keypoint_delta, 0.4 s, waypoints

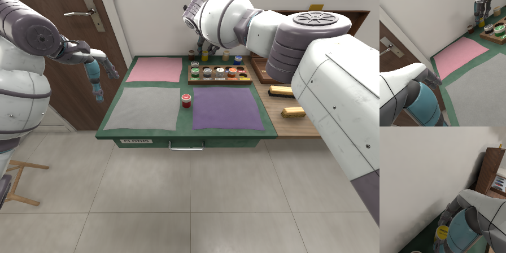R 93 371 838, -14 94 31, 92 1 39, 33, tips 21 26 154, 29 78 155, 6 82 155. L -312 322 449, 0 100 0, -2 0 -100, 119, tips 21 13 152, 30 -130 154, 6 -130 154. Base. Camera 1218, 0 79 62, 100 0 0

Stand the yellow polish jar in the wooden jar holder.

R500500500516500507483500493t501513498i500495498m500494499 L500500500 B500500500
